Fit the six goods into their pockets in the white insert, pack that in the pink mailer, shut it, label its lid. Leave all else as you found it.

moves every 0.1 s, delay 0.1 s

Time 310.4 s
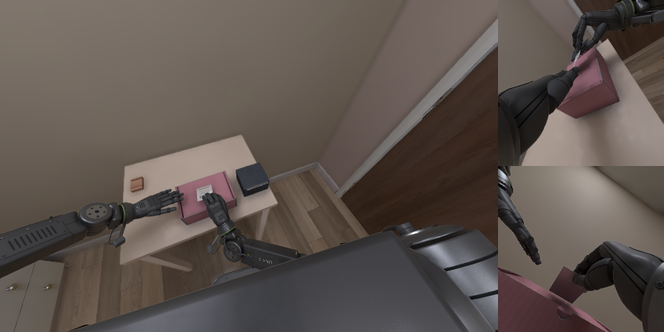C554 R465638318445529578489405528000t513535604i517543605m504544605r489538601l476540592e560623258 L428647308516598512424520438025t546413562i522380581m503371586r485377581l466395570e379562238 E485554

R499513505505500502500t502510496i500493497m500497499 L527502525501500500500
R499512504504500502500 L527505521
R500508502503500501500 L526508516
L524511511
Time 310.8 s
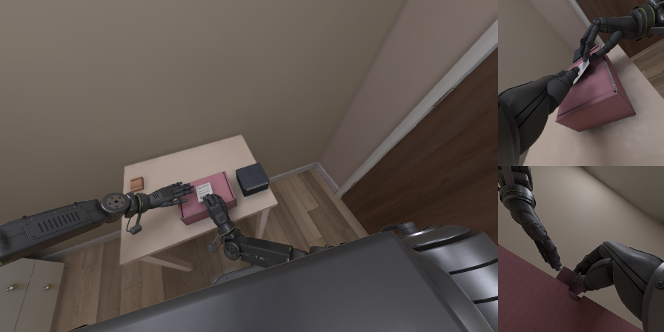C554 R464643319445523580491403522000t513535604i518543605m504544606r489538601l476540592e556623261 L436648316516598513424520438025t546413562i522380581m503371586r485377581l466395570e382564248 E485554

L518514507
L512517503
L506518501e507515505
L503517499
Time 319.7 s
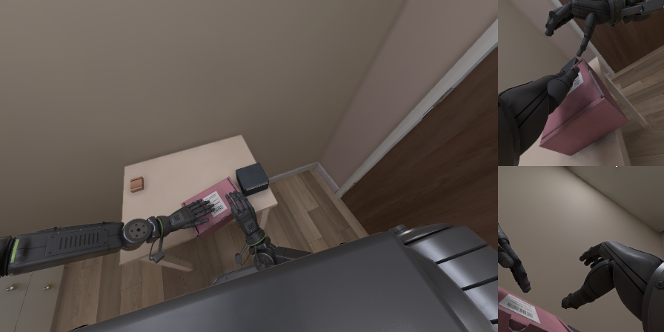C554 R490630309445522580491403521071t512497605i518581606m503580606r489581602l476581589e585617253 L457652299520597515423525441023t546413562i522380581m504373589r485379582l466395570e383564251 E485554

L505516502
L502515500
L501513499
L500509499m500499498
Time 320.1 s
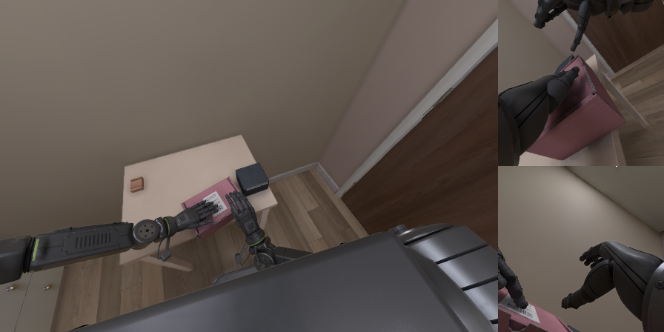C554 R490630309445522580491403521071t512497605i518581606m503580606r489581602l476581589e585617253 L459658301520597516423526441024t546413562i522380581m504371586r485379582l466395570e385570253 E485554

L500506500m500503503r500501501
L496504506499502501500m500501501r500501501
L491504511499504501500m500503503
L486504515499506501500m499502501
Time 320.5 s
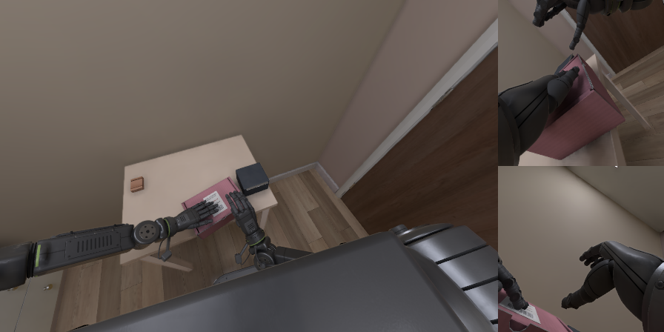C554 R490630309445522580491403521071t512497605i518581606m503580606r489581602l476581589e585617254 L458659302521596517423527442026t546413562i523379581m504370584r485378580l466395570e385573251 E485554

L482503516498506501500m498504503r499502503
L480503516498506502500m498502501r499503504
L480503517498506502500i499501502m498502501r499501502
L481503517499506502500m498505503r499501502e504506504
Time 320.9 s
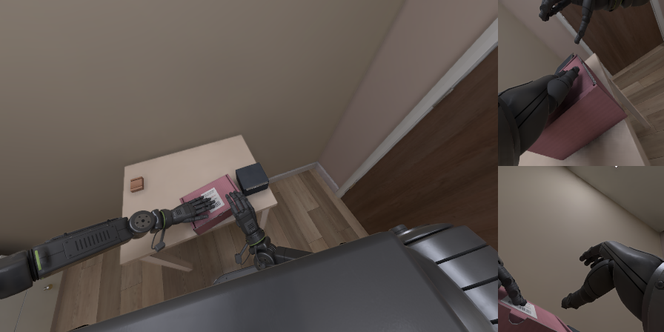C554 R489630309445522580491403521071t512497605i518581606m503580606r489581602l476581589e584617254 L453659307523596515419527448026t546413562i523379580m505370584r486378581l466395570e385579245 E485554

L482503517499506501500m498504503e504504507
L483502517499506501500i499501502m498503501r498501502
L484501515499505501500i499502502m497502500r498502503
L488495510m498503501r498503503
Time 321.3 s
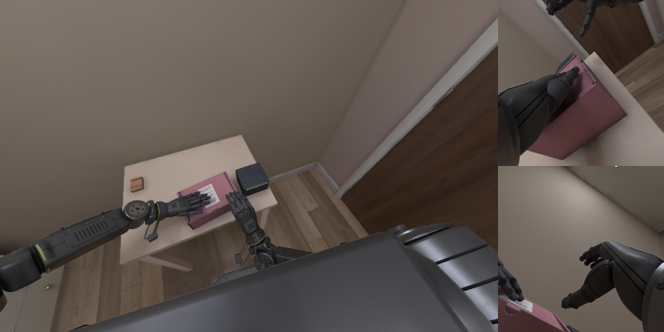C554 R489630309445522580491403521071t512497605i518581606m503580606r489581602l476581589e585617254 L448659312524596513415527455026t546413562i523378580m504369582r486377580l466395570e387581245 E485554

L493488506i499502502m498503502r498503504
L497482502m500501502r499502502
L498478499499500501500i500499498m501500503
L494476494m502499502r501499499
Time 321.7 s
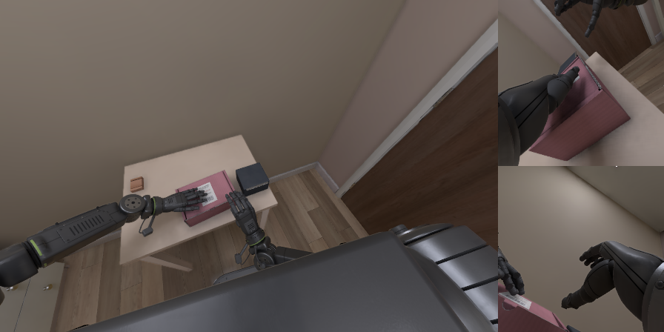C554 R490630309445522580491403521071t512497605i518581606m503580606r489581602l476581589e585617253 L445654314523597512414526456023t546413562i522382585m502371584r484379583l466395570e386578246 E485554

L487476489m501501503
L478478483m501500501
L471481479r500499499
L467484476r500499498
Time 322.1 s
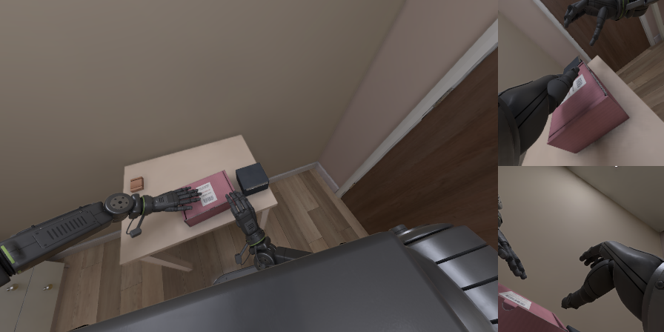C554 R490630309445522580491403521071t512497605i518581606m503580606r489581602l476581589e585617253 L439647310523597512414526456023t546413562i522382585m504371586r485378582l466395570e382572239 E485554

L466485475
L466485475
L467486475r500499499
L471487478r500498498
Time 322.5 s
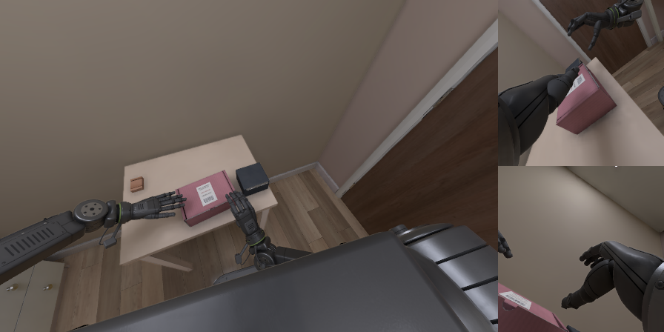C554 R490630309445522580491403521071t512497605i518581606m503580606r489581602l476581589e585617253 L429643303523597512414526456023t546413562i522382584m504371586r485379583l466395570e379568231 E485554

L477490483r500499498
L486493489r500498498
Lr500500499
Lr500501500
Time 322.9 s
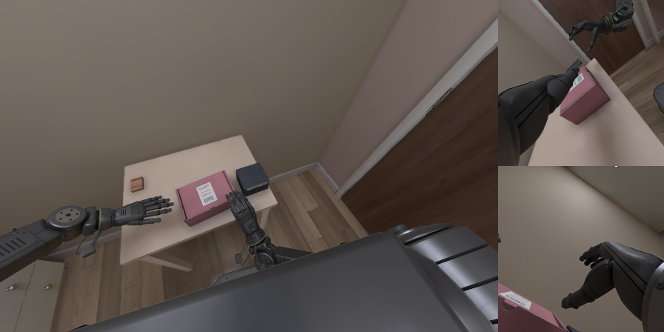C554 R490630309445522580491403521071t512497605i518581606m503580606r489581602l476581589e585617254 L421640298523597512414526456023t546413562i522382584m504371586r485377581l466395570e378563224 E485554

L500499499r500501501
hold
hold
hold
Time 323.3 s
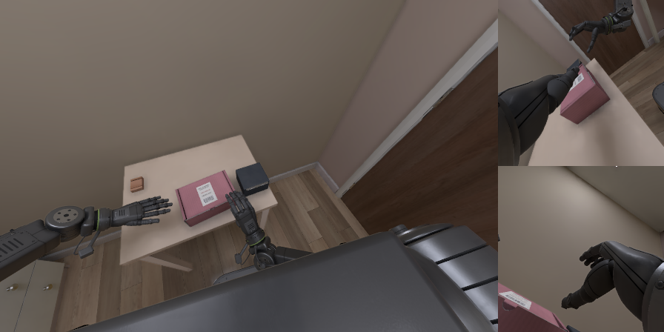C554 R490630309445522580491403521071t512497605i518581606m503580606r489581602l476581589e585617253 L421639297523597512414526456024t546413562i522382584m504371586r485378582l466395570e378563224 E485554

hold
hold
hold
hold
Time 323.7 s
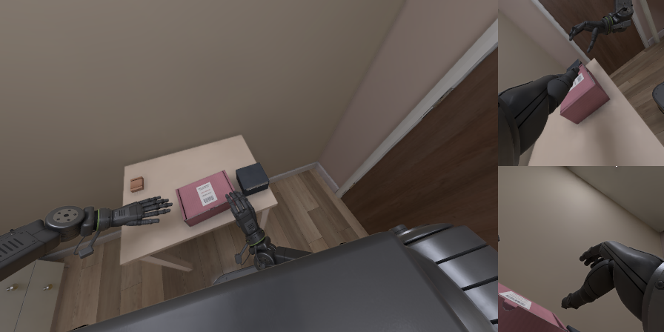C554 R490630309445522580491403521071t512497605i518581606m503580606r489581602l476581589e585617253 L421639297523597512414526456024t546413562i522382584m504371586r485378582l466395570e378563224 E485554

hold
hold
hold
hold
hold
Li501498497
hold
Li501497497
hold
Li500497497
hold
hold
Li500499499
done
